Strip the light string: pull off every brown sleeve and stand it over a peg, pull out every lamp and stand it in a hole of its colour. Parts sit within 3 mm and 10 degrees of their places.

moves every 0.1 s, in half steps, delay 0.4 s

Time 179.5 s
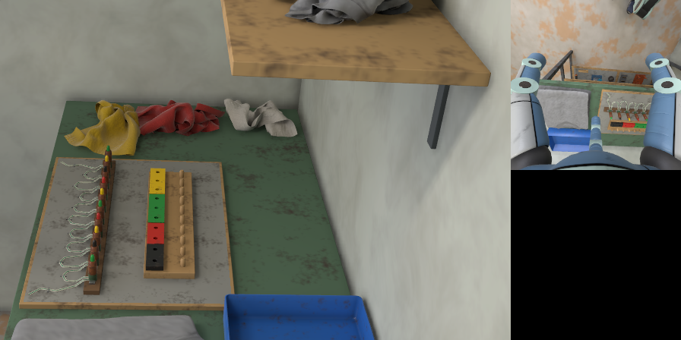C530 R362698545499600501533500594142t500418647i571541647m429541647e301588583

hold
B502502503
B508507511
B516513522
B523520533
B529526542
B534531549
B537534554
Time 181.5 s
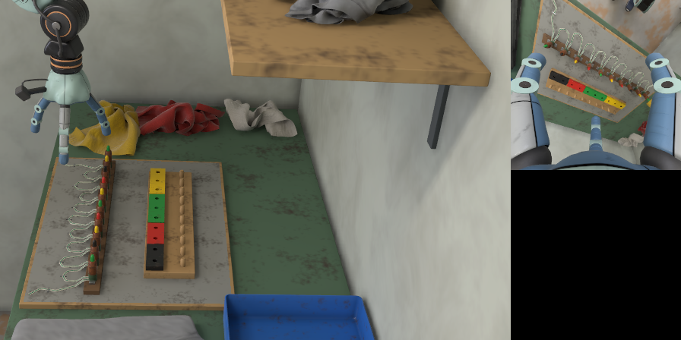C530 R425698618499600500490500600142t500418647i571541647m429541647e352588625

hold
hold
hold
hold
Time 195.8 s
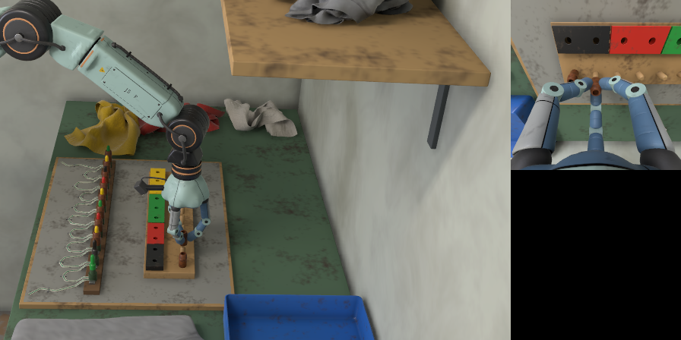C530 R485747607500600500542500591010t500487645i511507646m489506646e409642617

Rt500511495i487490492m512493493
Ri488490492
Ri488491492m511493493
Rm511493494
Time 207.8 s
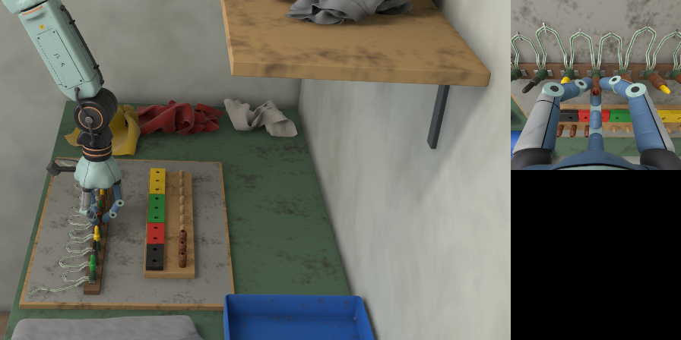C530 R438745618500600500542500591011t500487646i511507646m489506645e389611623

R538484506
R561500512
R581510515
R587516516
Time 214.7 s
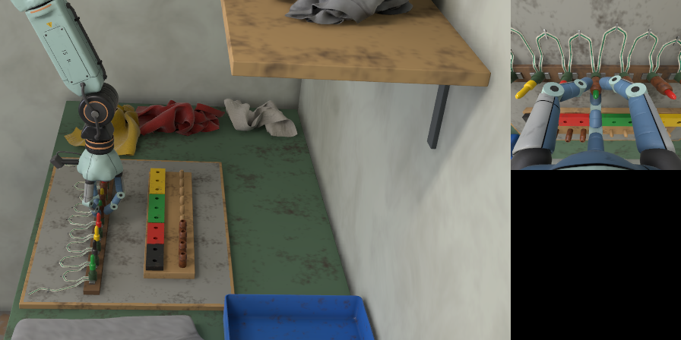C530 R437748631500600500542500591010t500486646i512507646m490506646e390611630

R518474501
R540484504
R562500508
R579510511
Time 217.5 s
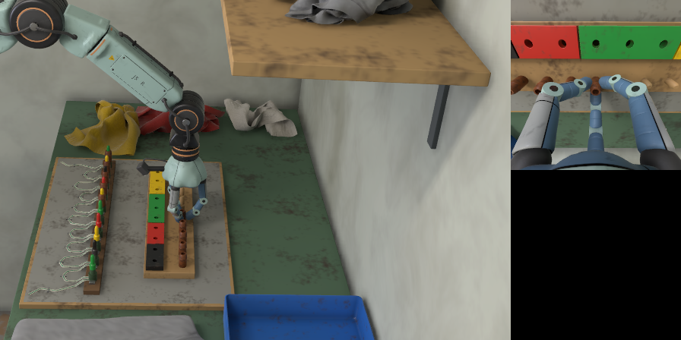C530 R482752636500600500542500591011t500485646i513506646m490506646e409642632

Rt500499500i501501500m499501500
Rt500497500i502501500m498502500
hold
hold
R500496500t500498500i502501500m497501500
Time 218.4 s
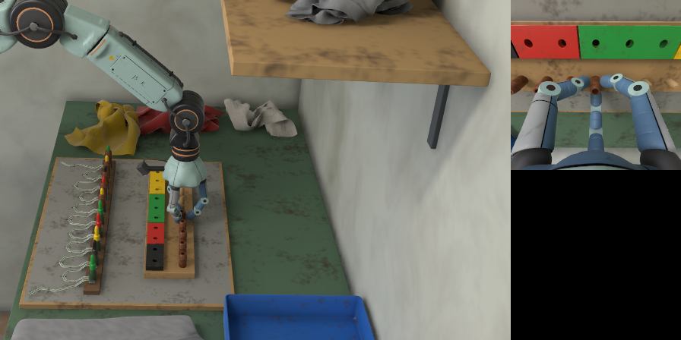C530 R482752636500600500542500591017t500482646i515507646m488507646e409642632

R440484510
R421484513m499501500
R411484514
R409486513
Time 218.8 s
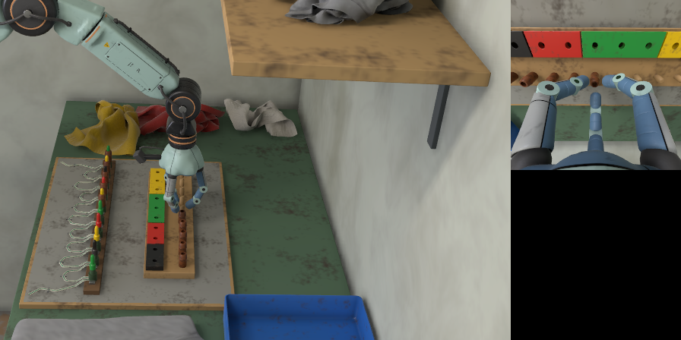C530 R479744637500600500542500591023t500480646i517510646m483509646e407636633

R411486514
R413486514
R417486513
R425488512
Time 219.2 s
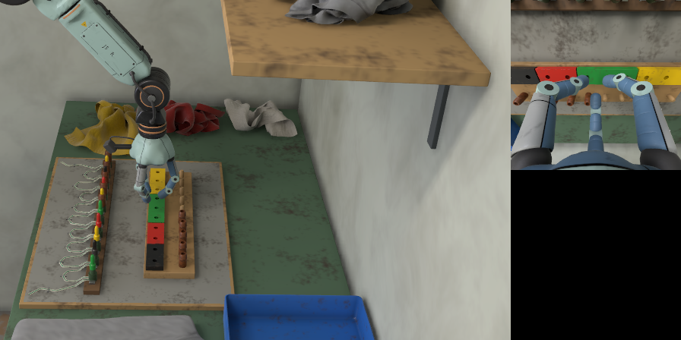C530 R461741639501600500542500591025t500480646i518510646m482510646e398622634

R444496509
R463506504
R484508501
R496502501
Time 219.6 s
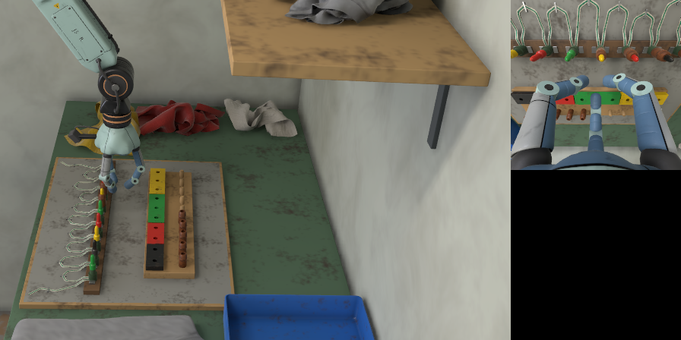C530 R443738642501600500542500591025t500480646i518510646m482510646e388610635

hold
hold
R500512500
R500526500
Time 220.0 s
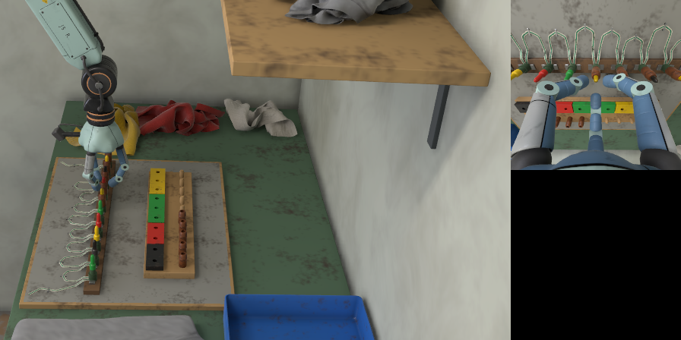C530 R436739643500600500542500591025t500480646i518510646m482510646e384606636

R500538500
R500542500t500505500i497498500m503498500
R500534500
R500522500i497498500
R500510500t500505500i496498500m503498500
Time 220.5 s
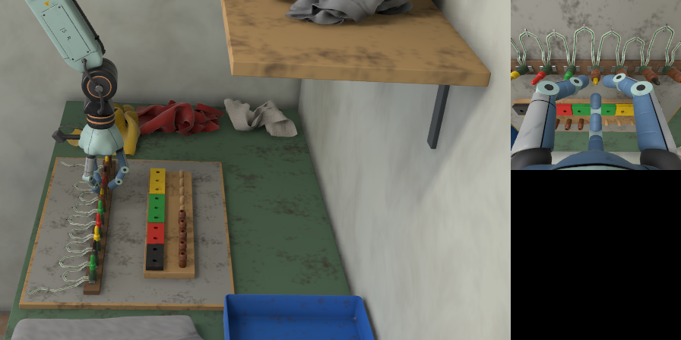C530 R436741643500600500542500591025t500480646i518510646m482510646e386608636

Rt500499500m503498500
Rt500499500i496498501m503498501
Ri500501500m503498500
R500498500t500501500i499500500m501500500
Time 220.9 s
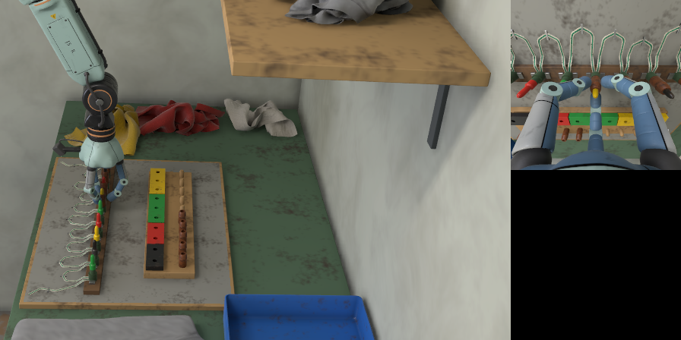C530 R436748643500600500542500591018t500484647i515508646m485509646e390612637

R500492500t500510496i488494493m511494494
R500484500t500517492i480488487m519490488
R500476500t500515493i482489489m517490489
R500464500t500516491i481488487m519490487
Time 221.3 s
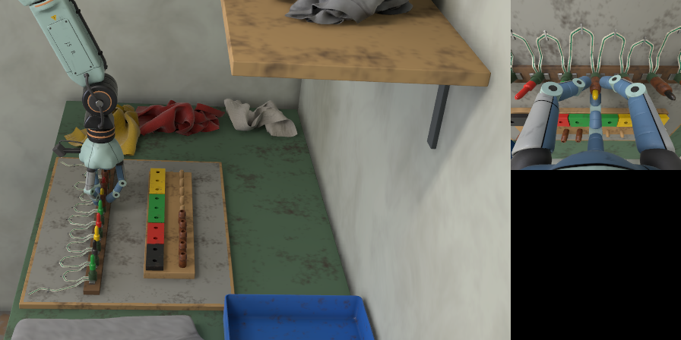C530 R436749643500600500542500591015t500483647i513508647m487507647e390612637

R498462500m518490488
R500462500
R504462501m517490489
R518472501
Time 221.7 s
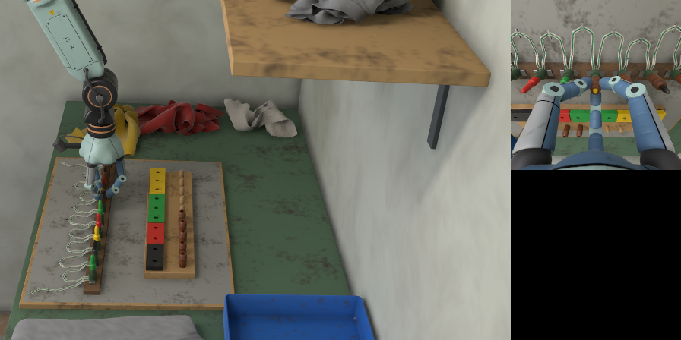C530 R436745643500600500542500591011t500486646i511507646m489506646e388610637

R538486502
R562500504
R580510505
R586516504
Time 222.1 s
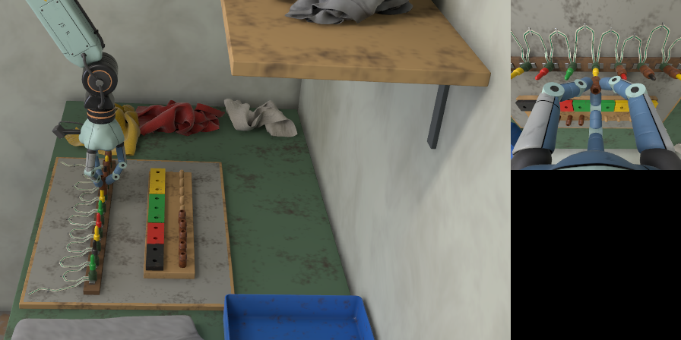C530 R436736643500600500542500591011t500486646i511507646m489506645e383605636

R586518506t500516491i480486486m518490488
R586518506
R586518506t500519489i478485483m521489485
R582518505t500516491i480486486m518490488
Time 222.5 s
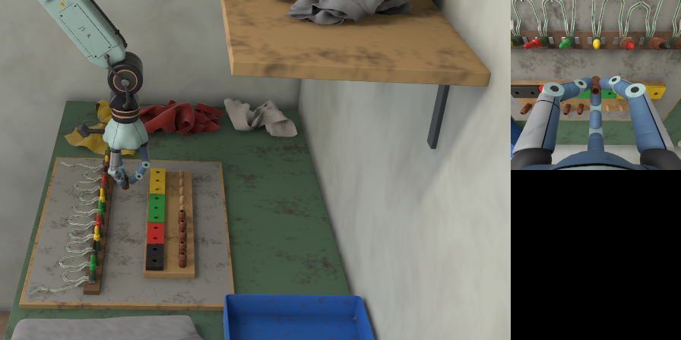C530 R451737644499600500542500591011t500486646i511507646m489506645e389611636

R574518504t500515492i481487487m517491489
R554518503t500517490i479485484m519489487
R536518502t500520489i476484482m522488485
R518510501t500515492i481487487m516491490
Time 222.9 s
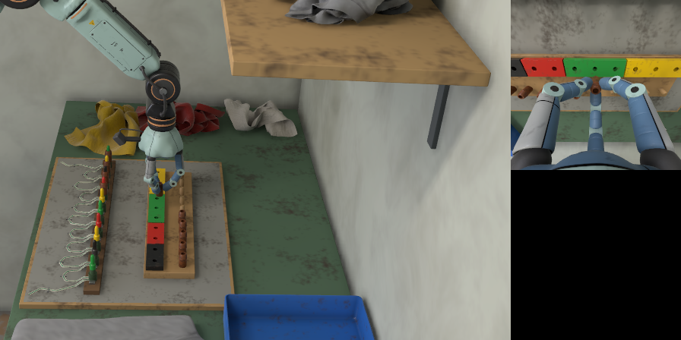C530 R470741646499600500542500591010t500486646i511507646m489506645e400624637

hold
hold
hold
R500512502t500514492i483488488m515492491
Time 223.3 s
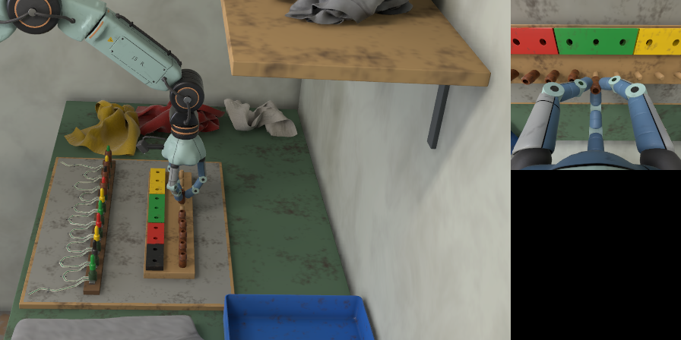C530 R481745646499600500542500591010t500486646i511507646m490506645e407636637

R500524502t500512494i486489491m512493493
R500526500t500511494i488490492m510494494
R498524500t500510495i489491493m509495495
R500518500m508496496
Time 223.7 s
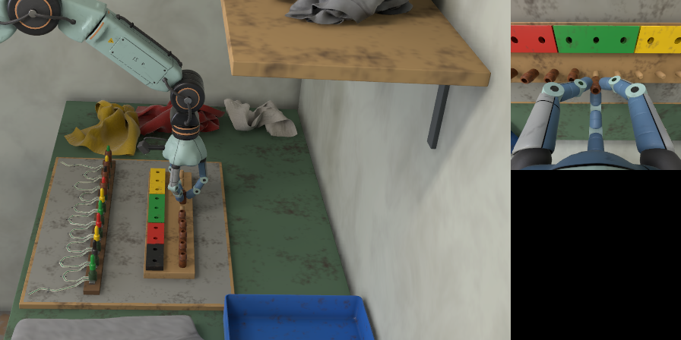C530 R481745646500600500542500591011t500486646i511507646m489506645e407637637

R500512500t500509496i490492494
Ri491492494m507496496
Rt500508496
Rm507497497
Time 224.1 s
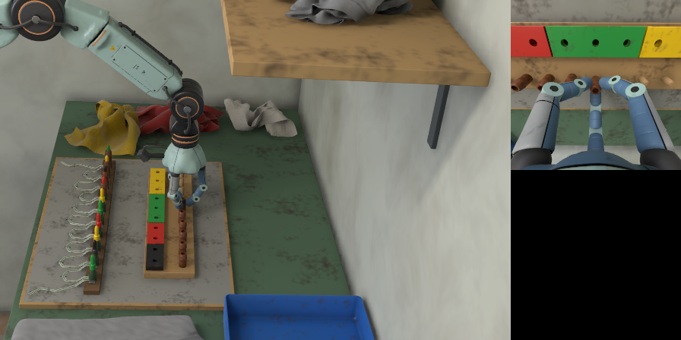C530 R481750646500600500542500591011t500485646i512507646m489506645e408640638

Ri491493495m506497497
Rt500506497i494495496m505498498
Rt500502499i498498499m502499499
Rt500499500i501500500m499500500
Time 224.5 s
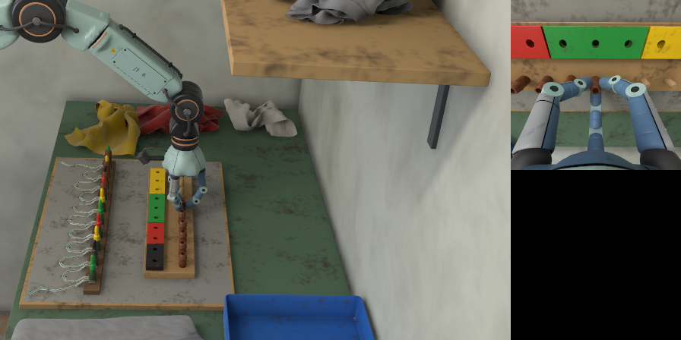C530 R481751646500600500542500591012t500485646i512507646m489506646e408641638

Rt500497500i502501500m497501500
hold
hold
R500498500t500498500i503502500m498502500
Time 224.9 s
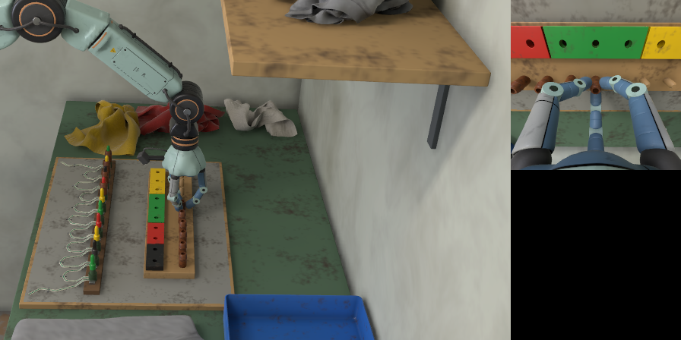C530 R481751646500600500542500591013t500485646i513507646m488507646e408641638

R500478500t500498500i503502500m497502500
R496460499
R481464503t500499500i502501500m498502501
R462478508
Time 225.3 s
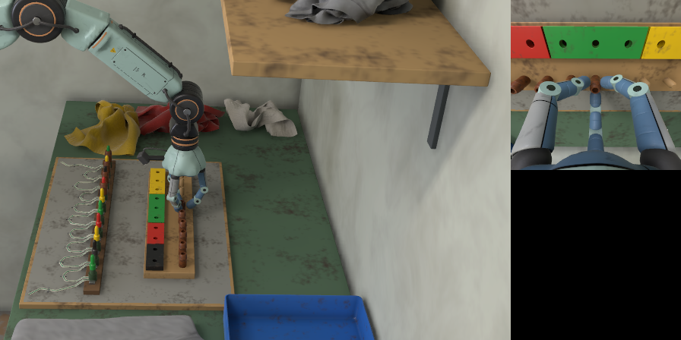C530 R481751646500600500542500591018t500482646i514508646m486508646e408641638

R439484514
R418484517m499500500
R412484518
R410484520
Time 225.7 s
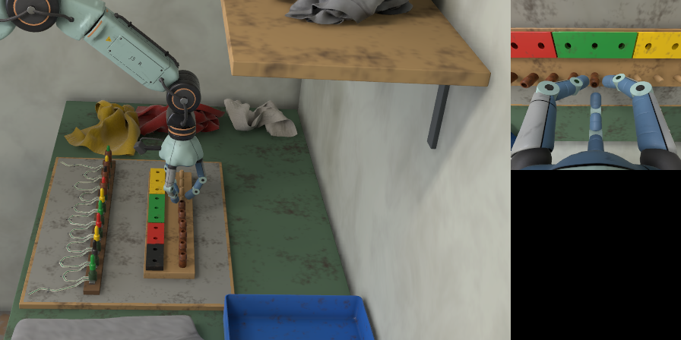C530 R478745647500600500542500591023t500480646i517510646m483510646e406635638

R412486518
R414486518
R418486517
R424488516
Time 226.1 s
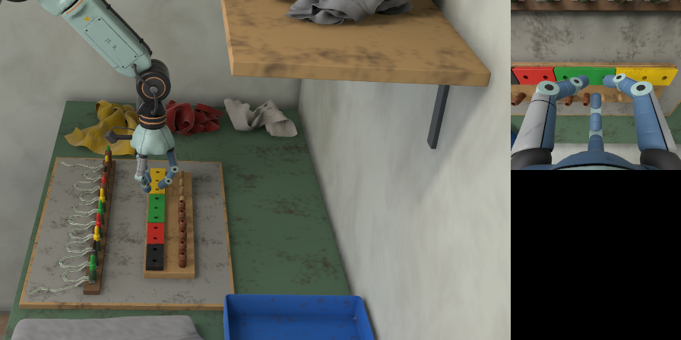C530 R460741650501600500542500591025t500480646i518510646m482510646e398622639

R443496513
R464506508
R483508503
hold
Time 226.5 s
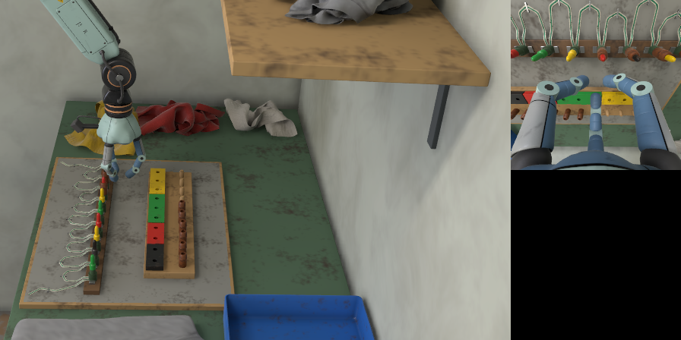C530 R442738654501600500542500591025t500480646i518510646m482510646e388610641

R498500500
hold
R500502500
R500512500
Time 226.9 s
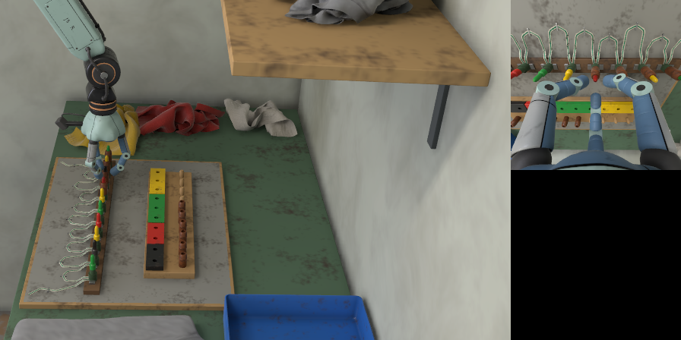C530 R435739656500600500542500591025t500480646i518510646m482510646e384607642

R500524498
R498536498
R500540500t500504500i496498500m504498500
R500536500
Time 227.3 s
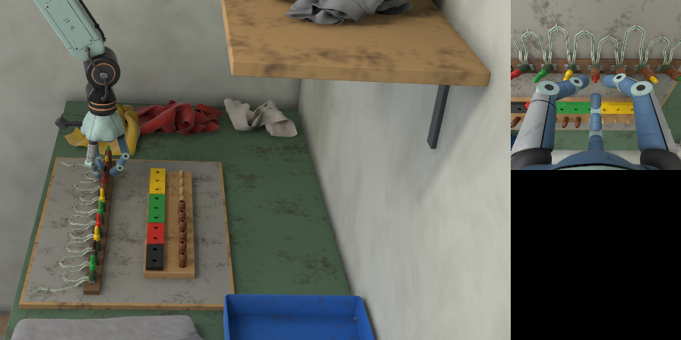C530 R434739656500600500542500591025t500480646i518510646m482510646e384607642

R500522500t500504500i496498500m504498500
R500510500t500504500i496498500m504498500
R500504500t500504500i496498500m504498500
Rt500500501i496497500m504498500
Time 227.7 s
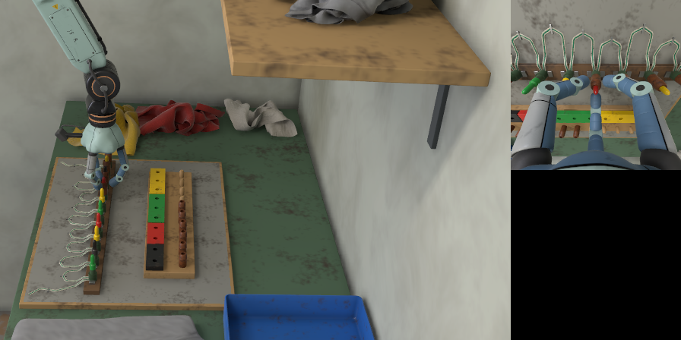C530 R434747655500600500542500591022t500482646i516510646m483509647e388611643

R500500500t500504498i495497497m505497497
R500496500t500513493i484490490m516491490
R500492500t500521487i475485481m525485481
R500484500t500522486i473484479m527484479
R500472500
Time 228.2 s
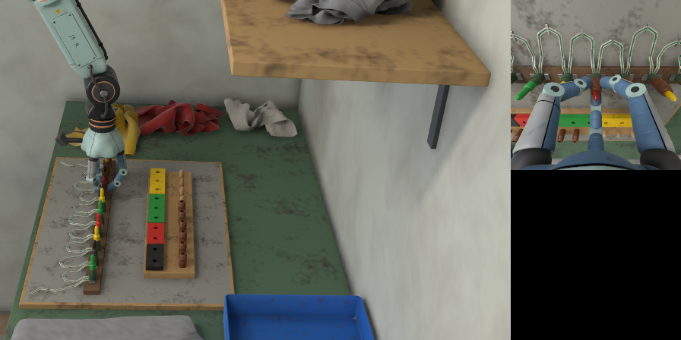C530 R434749655500600500542500591014t500485647i513508647m487507647e390613643

R498464500
R498464500t500521488
R500460500t500518489i477484482m523487483
R504462501t500514493i482487487m518490488
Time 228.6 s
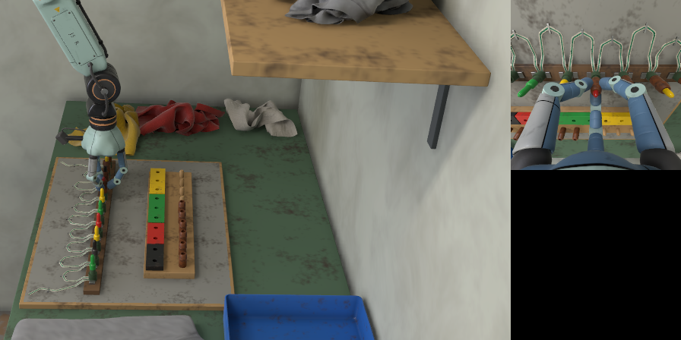C530 R435747655500600500542500591010t500487645i511507646m489506646e389612643

R518472501
R538486500
R565500500t500515492
R581510501
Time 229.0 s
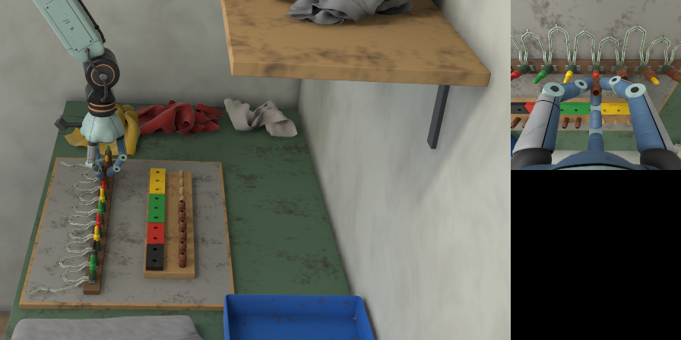C530 R434738655500600500542500591010t500487645i511507646m489506646e384607642

R587516502
R589518500
R587518500t500517491i480487486m519489487
R587518500t500519489i477485483m521488485
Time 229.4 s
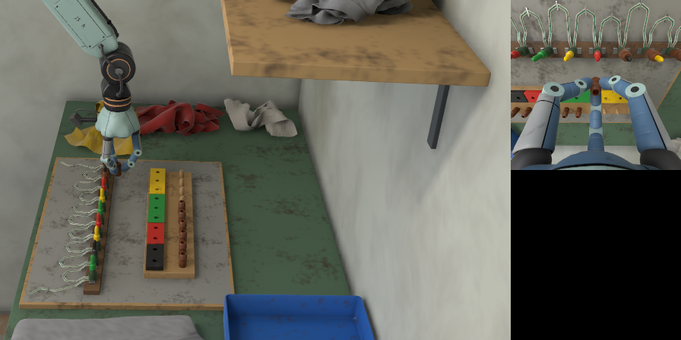C530 R445736656500600500542500591011t500486646i512507646m489506646e386609642

R583518501t500521487i475484480m524486482
R575518502t500522487i474483479m525486481
R557518501
R536516500
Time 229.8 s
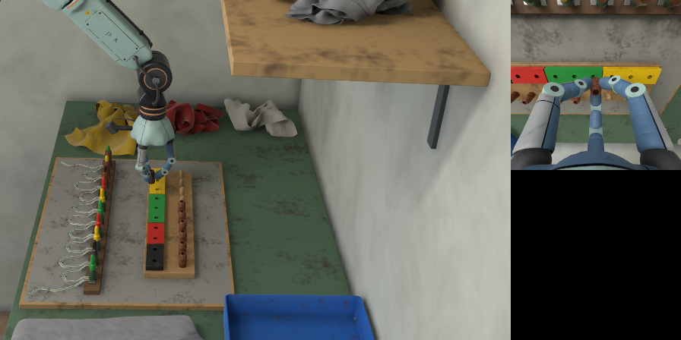C530 R464740656499600500542500591011t500486646i512507646m489506646e397621642

R518510499
hold
hold
hold
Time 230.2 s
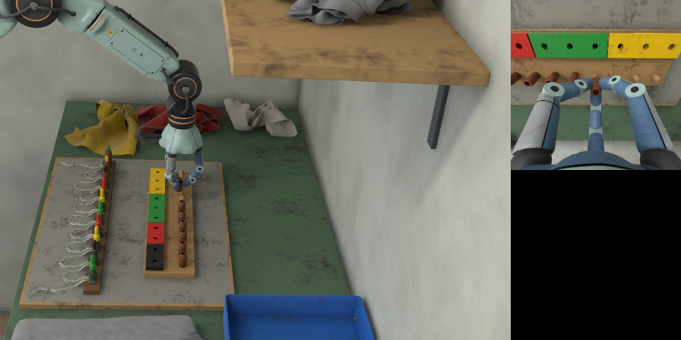C530 R478744656499600500542500591010t500487646i511507646m489506645e405635643

R498512500t500518490i478485483m521488485
R498524500t500516492i481486486m518489488
R500530500t500514493i483487488m516491490
R500526502t500513493i484488489m514492491
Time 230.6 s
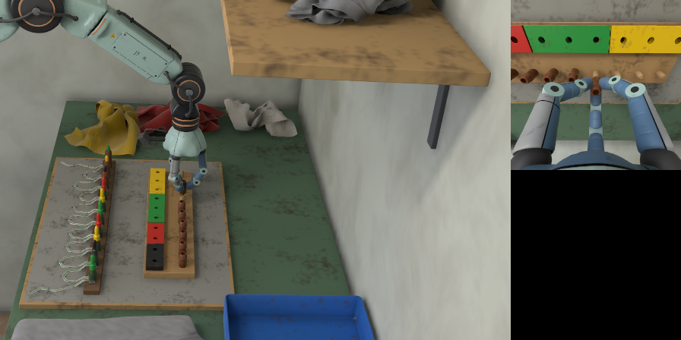C530 R480745656500600500542500591010t500487646i511507646m489506645e406638642

R500518502t500512493i485489490m513493492
R500512500t500512494i486490491m512493493
R500506498i487490491
R500502500t500511495m511494494
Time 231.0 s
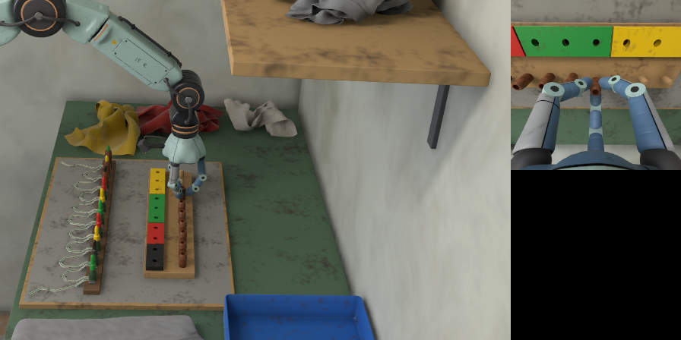C530 R480750656500600500542500591011t500486646i512506646m489506646e407640643

hold
Ri487491492
Rt500508496i491493494m508495496
Rt500503499i497498499m503498499
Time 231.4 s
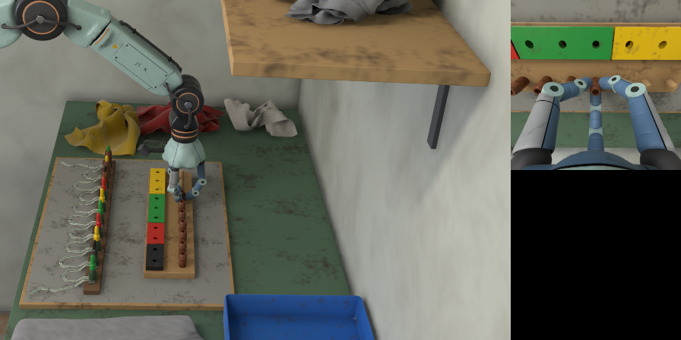C530 R480752656500600500542500591011t500486646i512506646m489506646e408642643

Rt500499500i501500500m499501500
Rt500497500i502501500m498501500
hold
hold
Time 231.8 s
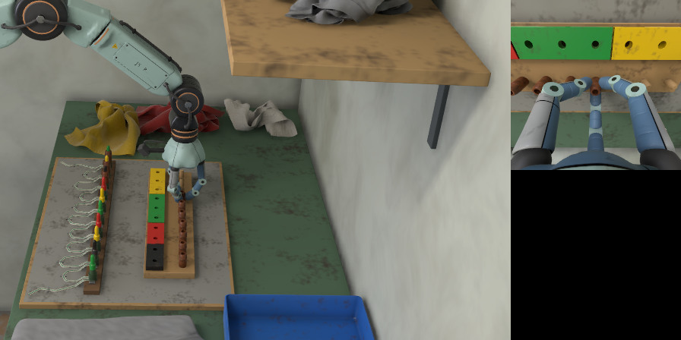C530 R480752656500600500542500591012t500485646i512506646m489506646e408642643

R500496500t500497500i502501500m497501500
R500476500t500498500i503502500m497502500
R496456499t500498500m496502500
R479460505i502502500m497502500
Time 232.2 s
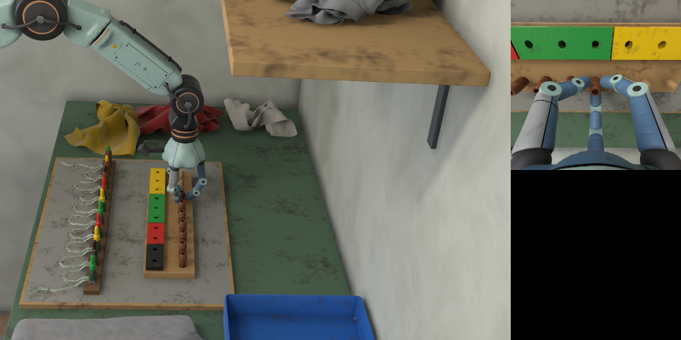C530 R480752656500600500542500591017t500482646i514508646m487507646e408642643

R460476510
R439484516
R420484521
R409484524
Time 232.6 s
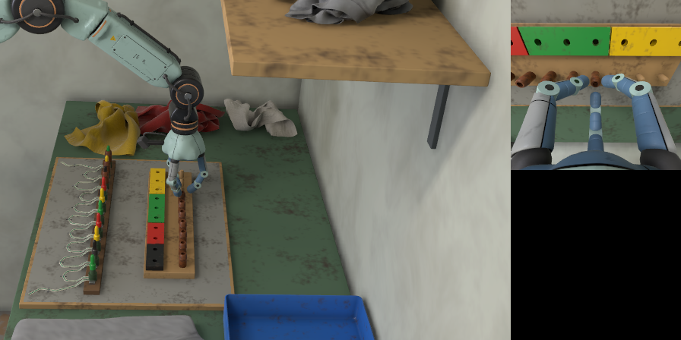C530 R479746656500600500542500591022t500480646i517509646m484509646e407638643

R409486524
R411486524
R411484524
R415484523
